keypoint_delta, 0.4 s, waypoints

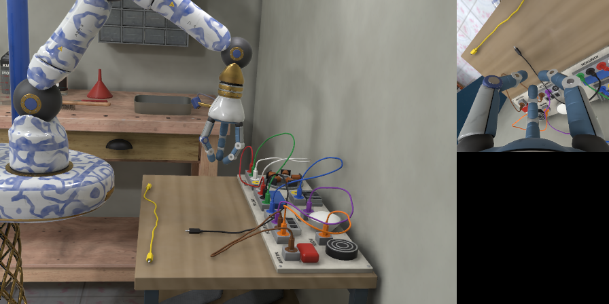R 2 381 1306, -10 99 -6, 87 12 48, 22, tips 0 -19 147, 16 10 146, -16 10 146. Base. Camera 562, 2 27 96, 100 -6 0

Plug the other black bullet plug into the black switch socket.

R459541419507491455484500490t500500500i500500500m500500500 B500500500
